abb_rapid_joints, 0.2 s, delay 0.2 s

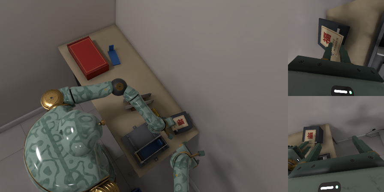R joints 135 63 -127 120 -134 69 47, 550 -314 220, 65 -3 -76, -3 -100 1, 100. L joints 100 -9 -113 70 -146 67 -20, 605 -124 90, 68 -15 -72, -70 16 -70, 24. Torso joints 312. Base. Camera 126 -219 1250, 34 27 -90, 83 -54 14
T_ROB_R: MoveAbsJ [135.0,62.9,-126.8,119.7,-133.7,68.7,46.9], vmax, fine, tool0;
T_ROB_R: g_MoveTo 100.3;
T_ROB_L: MoveAbsJ [100.2,-9.3,-113.5,70.1,-146.2,66.8,-20.4], vmax, fine, tool0;
T_ROB_L: g_MoveTo 24.4;
Set_torso [312.2];
Set_base [0.0,0.0,0.0];

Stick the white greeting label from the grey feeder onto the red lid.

T_ROB_R: MoveAbsJ [134.9,62.9,-126.8,119.6,-133.6,68.6,46.8], vmax, fine, tool0;
T_ROB_L: MoveAbsJ [101.0,-9.5,-112.9,69.3,-145.1,66.8,-21.7], vmax, fine, tool0;
T_ROB_L: g_MoveTo 24.2;
